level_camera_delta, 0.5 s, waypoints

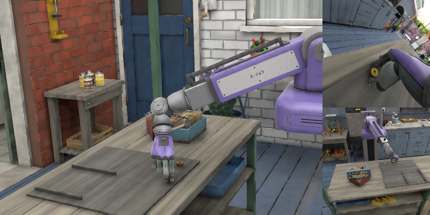R -5 650 1426, 0 100 0, -1 0 -100, 36, tips 15 22 122, 23 73 123, 6 73 123, -9 31 78, -18 32 70. Base. Camera 674, -1 28 96, 100 5 0

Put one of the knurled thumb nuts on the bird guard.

R501502499500500500501t500500500i500499500m500500500r500500499l501500500 B500500500
